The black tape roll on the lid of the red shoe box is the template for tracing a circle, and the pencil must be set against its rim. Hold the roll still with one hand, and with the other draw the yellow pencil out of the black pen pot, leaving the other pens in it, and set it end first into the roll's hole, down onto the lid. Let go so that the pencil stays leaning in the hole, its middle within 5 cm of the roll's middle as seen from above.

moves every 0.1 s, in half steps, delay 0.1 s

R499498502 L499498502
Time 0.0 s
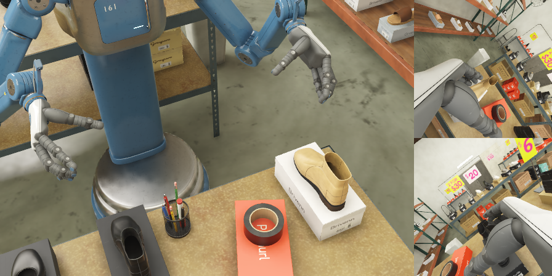C548 R407760484590532472471497404136t521485675i530648677m506649678r482650673l460647646e288817575 L560766548459526413411468532136t521515675i530352677m506351678r482350673l460353646e531831675

Ri499500500m500497500
Ri497500500m500473498r500485502l500497502
Ri494500500m501438479r501441491l502469509
Ri493500499m502424446r502417458l509424494
Rm503446440r503431425l510415454
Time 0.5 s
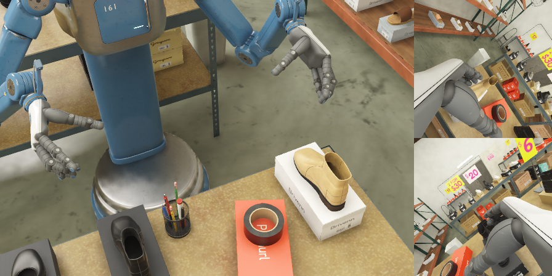C548 R407760484590532472471497404126t521485675i527648677m506615673r482625674l461637651e288817575 L560766548459526413411468532136t521515675i530352677m506351678r482350673l460353646e531831675

Rm502478458r502470436l506447436
Rm501496484l501486452
Rm500499491r501500492l500500482
Rm500500494r501500497l501500495
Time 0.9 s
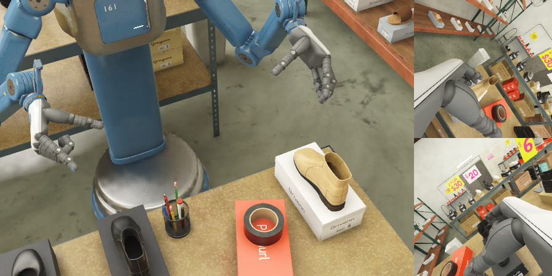C548 R407760484590532472471497404097t521484675i522643678m509562612r485557597l469553593e288817575 L560766548459526413411468532136t521515675i530352677m506351678r482350673l460353646e531831675

Rl501500497
Li501500500m501500500r500515502l500503502
Rl501501498 Li503500500m502500500r501559491l502531509
Li503500500m503500500r502583458l509576494
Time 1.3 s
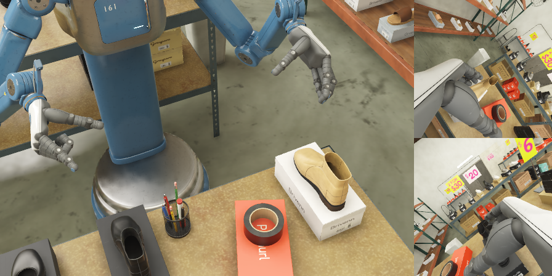C548 R407760484590532472471497404097t521484675i522643678m509562606r486557594l470554587e288817575 L560766548459526413411468532136t521515675i530352677m506351678r482354673l460354646e531831675

Rl500501499 Lr503569425l510585454
Rl500501499 Lr502530436l506553436
Rl500501499 Lr501505467l501513453
Lr501500492l500498479
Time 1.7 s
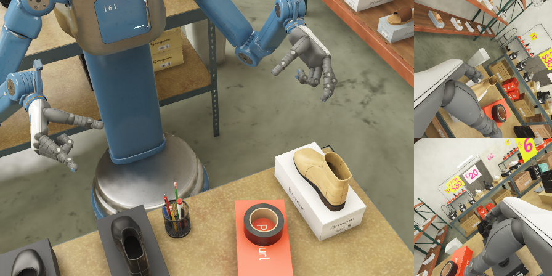C548 R407760484590532472471497404097t521484675i522643678m509562606r486557594l470555586e288817575 L560766548459526413411468532136t521516675i533352677m509351678r485443603l470447607e531831675

Ri500501500 Lr501500497
R506504502t500503501i500498500 L493504492501500498500l501499496
R514512501503502502500t500507501i500494500 L483514476502498494500l501500498
R524522499503504505500t500510501i500491500 L474524459503498492500i501500500
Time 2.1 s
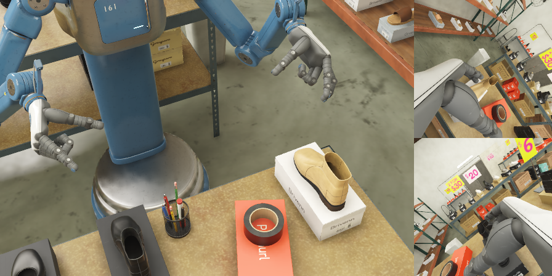C548 R408761484590532472471497404095t522486676i522641678m509562606r486557594l470555585e290818575 L559767547459527413411469532136t521516675i533352677m509351678r486443594l470444586e530832674

R528526494505506507500t500510501i500491500 L469530450505498491500
R533532493507506508500t499510500i499491500 L466534443506496489500
R535532495508506506500t500510500i500490500 L463536440507496488500
R538536494509506507500t500511500i500490500 L461538436509496489500
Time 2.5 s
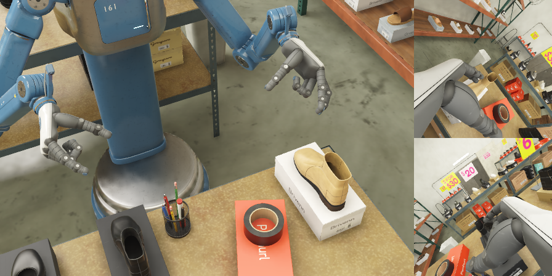C548 R414768482588537470468499405074t521500677i521629678m509562606r486557594l470555585e298821571 L553774536463533413408474529136t521516675i534352677m509351678r486443594l470445585e527833668

R541536494508506509500t500510500i500490500 L461538436509496489500
R542538492508506509500t500511500i500490500e546506475 L461540436507496488500
R541538494508506509500t500510500i500489500 L461538436507496488500
R541538494508506509500t500510500i500489500 L461538436507498488500
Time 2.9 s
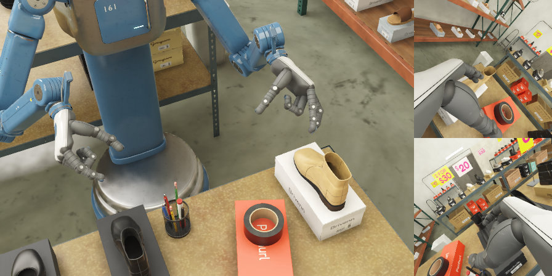C548 R422775481585543469464503407057t521511677i522617678m509562606r486557594l470555585e305823568 L547782524468540414406480526136t521516675i534352677m509351678r486443594l470445585e524834661

R542538495508506509500t500510500i500489500 L461536436507498488500e482500452
R543538494510506510500t500510500i500489500 L464538436509496489500e480498451
R542538492508506509500t500510500i500495500 L465538434509496489500e477498449
R542538492508506509500t500510500i500495500 L467536433506496489500e474496446
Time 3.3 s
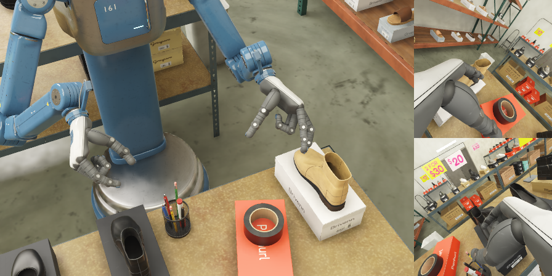C548 R431785478580551468459506409035t521526677i522602678m509562606r486557594l470555585e318825564 L539791509474549417403487523136t521516675i534352677m509351678r486443594l470445585e519834650

R541538494508506509500t500503499i500494499m500500499r500500499l500500499 L468536431506496489500e475496447
R541534494509506507500t501511498i501484497m500500496r500500496l500500497 L469534430506496489500
R539534493508506509500t500501500i499500500m500501500r499500500l501500500 L473532428506498489500
R535534495507504508500t500505499i500497499m500501500r499500500l501500500 L479530427506498489500
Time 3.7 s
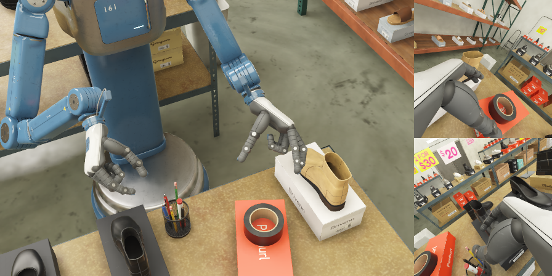C548 R438792477576557468455509411023t522533676i522594677m509562604r486557593l470556584e325826562 L533798496479554418402493520136t521516675i534352677m509351678r486443594l470445585e515833642

R532528495505504507500t499497501i499507501m500500502r500500502l500500501 L486526430506496492500
R527524496506504505500 L490520436505496494500e487482446
R522520497506504505500 L494516444502498494500e504476457
R520518498505504504500 L496514456501498496500e525472469
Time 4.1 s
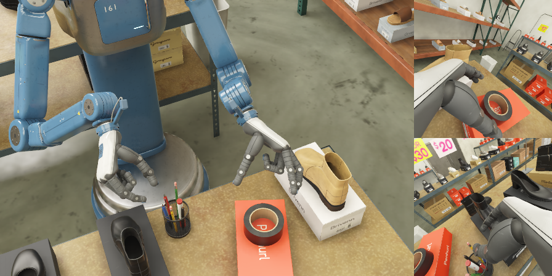C548 R446800475572562469452512413024t521534677i522597678m509562605r486557593l469555584e335827560 L530805479484559421402498519136t521516675i534352677m509351678r486443594l470445585e511829629

R518512499502502504500 L501510467502498497500e526474474
R512508502 L501504480e513482480
R503500502502500501500
hold
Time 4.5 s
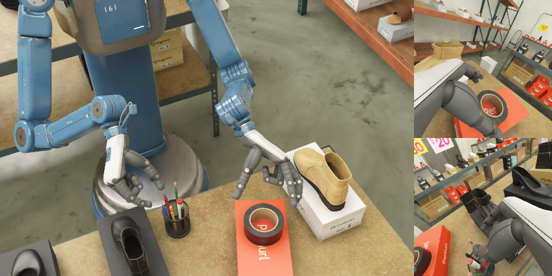C548 R449803474570565469451512414025t521534677i522598678m509562605r486557594l469555584e338827559 L530808473486560421402500518136t521516675i534352677m509351678r486443594l470445585e514826626

hold
R499498502
hold
hold
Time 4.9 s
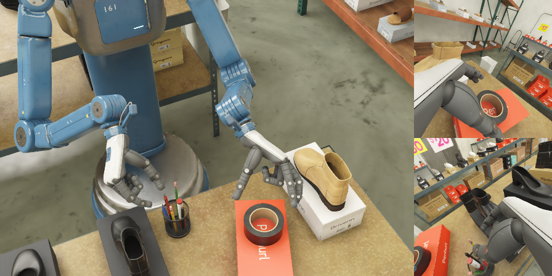C548 R449803474570565469451512414025t521534677i522598678m509562605r486557594l469555584e338826559 L530808473486560421402500518136t521516675i534352677m509351678r486443594l470445585e514826626

L500496503
hold
hold
hold
R514518496e508502499 L496518486
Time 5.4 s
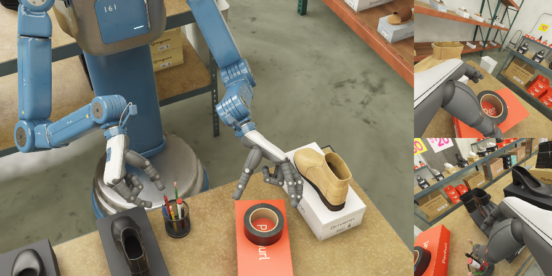C548 R449803474570565469451512414025t521534677i522598678m509562605r486557594l469555584e338826559 L530807473486560421402500518136t521516675i534352677m509351678r486443594l470445585e514826626

R529538490500502500500e518504504 L494540469
R540548485e526506506 L493556464e491496485
R538540484 L495554468e515486491
R536528487 L498550480e518490497
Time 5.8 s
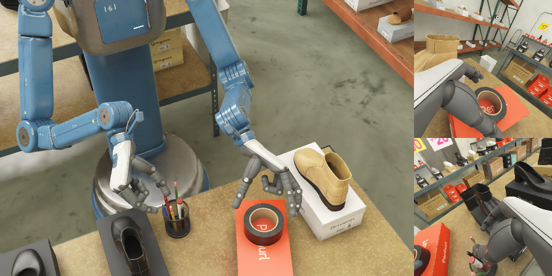C548 R453809472569565469450513414025t521534677i522598678m509562605r486557594l469555584e340827560 L529814468485560422402500518136t521516675i534352677m509351678r486443594l470445585e513826624

R532518489 L497538490e505496497
R518508494 L497522498
hold
hold
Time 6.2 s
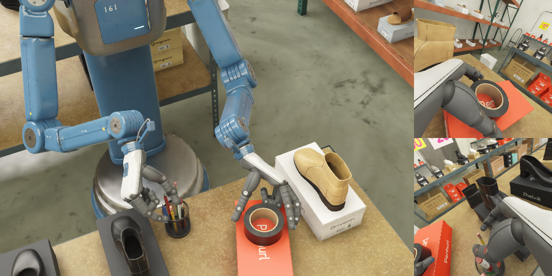C548 R460814469569565469450513414025t521534677i522598678m509562605r486557594l469555584e345828560 L528823464486560421402500518136t521516675i534352677m509351678r486443594l470445585e515825624

hold
hold
hold
R500496503
R499494504
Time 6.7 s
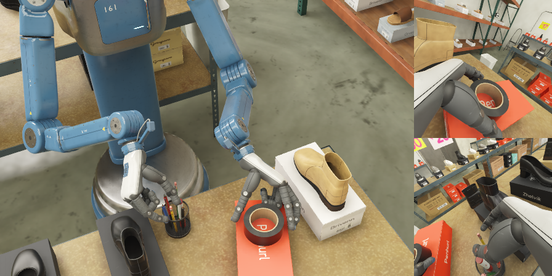C548 R459814469569565469450513414025t521534677i522598678m509562605r486557594l469555584e345828560 L528823464486560421402500518136t521516675i534352677m509351678r486443594l470445585e515825624

hold
hold
hold
R500498500t500503500 Lt500498500i500505501m500502500
R498498499t500507500i499496500 Lt500495501i500508501m500505500
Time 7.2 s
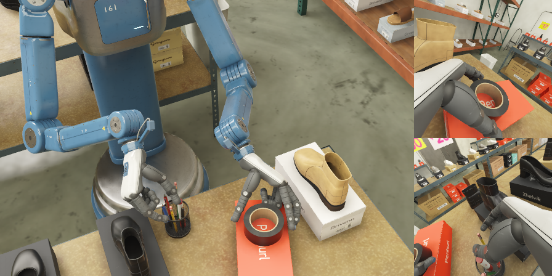C548 R459814469569565469450513414025t521534677i522598678m509562605r486557594l469555584e345828560 L528823464486560421402500518136t521516675i534352677m509351678r486443594l470445585e515825624

Lt500495501m500505500
R499498502t500505500i500496500 Lt500494501i500505500m500505500
Rt500504500i500495500 Lt500493501i500505500m500505500
Rt500504500m500500501 Lt500494500i500505500m500505500
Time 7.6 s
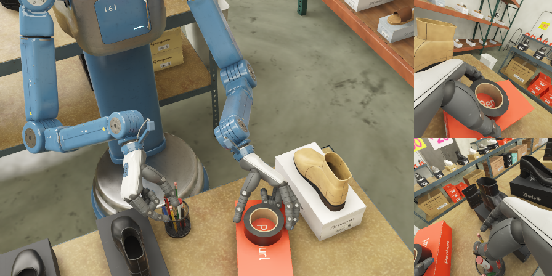C548 R459814469569565469450513414015t521541677i521594678m509562605r486557594l469555584e345828560 L528823464486560421402500518128t521508677i534362678m509357678r486443594l470445585e515825624

Rt500504500i500495500 Lt500496500i500504500m500505500
Rt500504500i500495500 Lt500496500i500504500m500505500
Rt500504500i501495500 Lt500495500i500504500m500505500
Rt500504500i501495500 Li500504500m500505500
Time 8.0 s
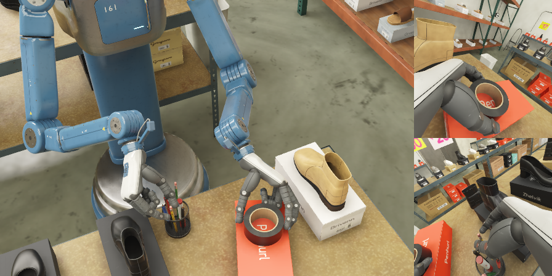C548 R459814469569565469450513414006t522547677i522587678m509562606r486557594l469555584e345828560 L528823464486560421402500518113t522501677i534368678m509365678r486443594l470445585e515825624

Rt500504500i501495500 Lt500496500i499500500m500505500
Rt500504500i500495500 Lt500496500i500499500m500505500
Rt500505500i500495500 Lt500499500i500501500m501500500
Rt499505500i500495500 Lt500496500i500503500m500502500r500500499l500500498
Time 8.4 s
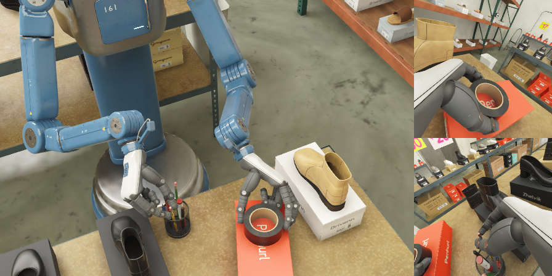C548 R459814469569565469450513414000t522551677i523582678m509562606r486557594l469555584e345828560 L528823464486560421402500518109t522498677i533368678m509368678r486443594l470445585e515825624

Rt500505500i501495500 Lt500491501i500505500m500504500r500500496l501500496
Rt500501499i500498499 Lt500488501i500506501m500506500
Rt501505498i501494498m500500498r500501498l501500499 Lr500500496l501499496
Rt501510496i502490496m500499495r500500496l501501496 Lt500488501i500507501m500507500r500500496l501499496
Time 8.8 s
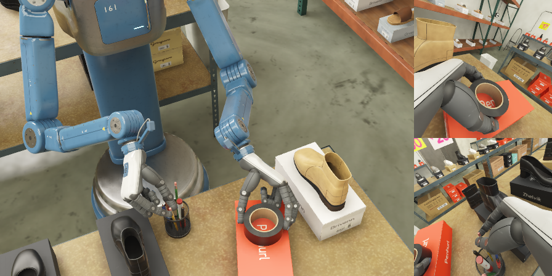C548 R459814469569565469450513414000t522554677i523579678m509562605r486557593l470555584e345828560 L528823464486560421402500518107t521497677i534369678m509368678r486443590l470444581e515825624

Rt501511496i502490496r500500496 Lr500500496
Rt501511497i502490497m500500495r500500496l501501496 Lr499499496l500499497
Ri501490497m500500495r500500496l501501497 Lr499499496l500499497
Rr500500496l501501497
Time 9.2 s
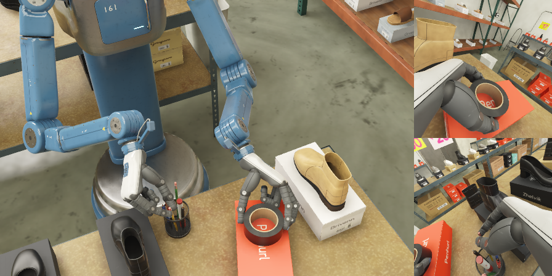C548 R459814469569565469450513414000t522555676i524579678m509561599r486557588l470557580e345828560 L528823464486560421402500518107t521497677i534370678m509369678r486443585l470443577e515825624

Rm500500496r500501496l500501497 Lr500499496l500499497
R499486502m500500496r499501496l500501497
R498468499
R499444494m500500496r499501497l500501497 Lr499498498l500499498
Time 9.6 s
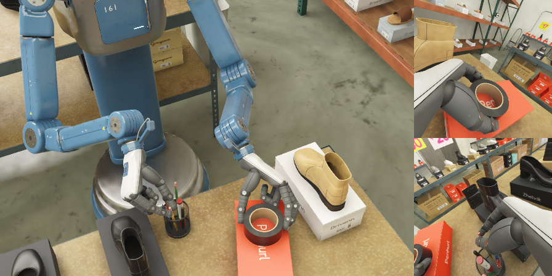C548 R459811469570565469450513414000t522555676i523579678m509561594r486558583l470558575e346827559 L528823464486560421402500518107t521497677i534370678m509369678r486442581l469442573e515825624

R499428492e521470463
R497414490m500501497r500502498l500501498e525462456
R497404488e529458451 Lt501488501r500498499
R499398489m500502498r500502498l500500499e534454451
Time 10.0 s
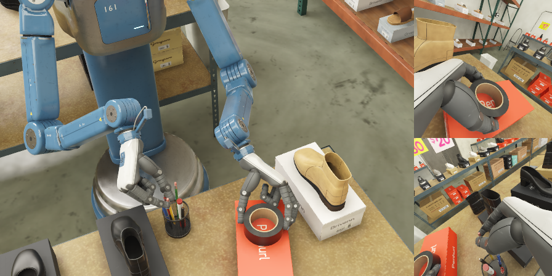C548 R459798466569565469450513415000t521555676i523579678m509562591r486559581l469559573e349823554 L528823464486560421402500518107t521497677i534370678m509369678r485440579l469441572e515825624

R500392487e538448449
R501388486e544442448
R508390483501502498500e551438449
R530404478505508497500e567432451
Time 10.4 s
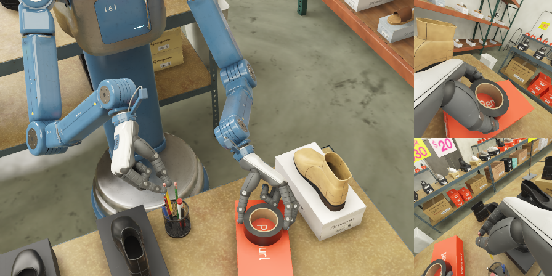C548 R460776463569565469450513415000t521555676i523579678m509564589r486560579l469559572e356813544 L528823464486560421402500518107t522497677i534370678m509369678r486439579l469441572e515825624

R559428470513514493500e569414445
R587458467519518489500e562402442
R597488465523522487500e554402448
R602512468524524486500e555408460 L500496503
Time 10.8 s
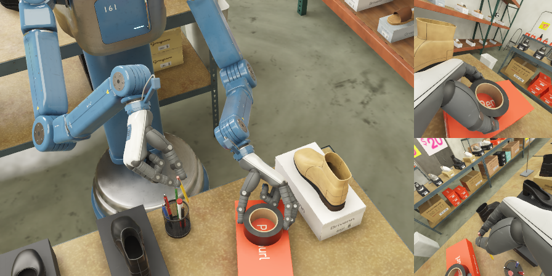C548 R476764456570564468441527424000t521555676i523579678m509564589r486560579l469559572e371791530 L528823464486560421402500518107t522498677i534370678m509369678r486439579l469441572e515825624

R600522470524526486500e559412470
R599528472522526485500e565416480
R598530473522524485500e584434498
R590536477521522486500e594456516
